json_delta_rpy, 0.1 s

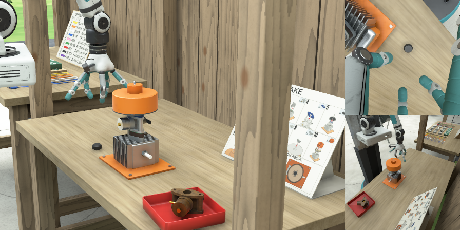R 391 117 940, -1 0 -100, 0 100 0, 63, tips 0 -39 146, 112 -37 129, 24 32 147, -23 32 146, -113 -37 129. Base. Camera 31 -1671 1395, 32 91 -28, 94 -33 0

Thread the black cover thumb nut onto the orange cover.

{"arm": {"position": {"x": -2.8, "y": 5.3, "z": -22.5}}}
